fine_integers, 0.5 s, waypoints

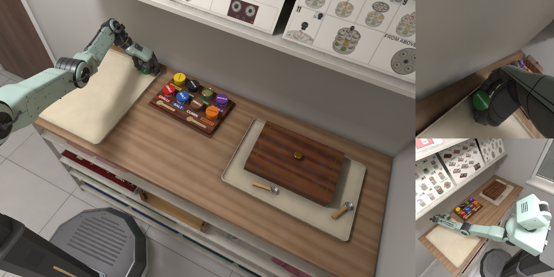R 825 21 26, 0 0 -100, 28 -96 0, 53, tips 20 19 149, 31 91 150, 8 91 150, -13 50 70. Base. Camera -111 -641 1075, 53 17 -83, 38 -92 5
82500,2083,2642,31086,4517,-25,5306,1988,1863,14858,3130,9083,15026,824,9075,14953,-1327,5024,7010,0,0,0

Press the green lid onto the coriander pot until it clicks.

81896,-2208,8526,30865,5294,16,3838,2040,2548,14789,3095,8748,14997,823,8824,14883,-1324,5054,6938,3,-1,2
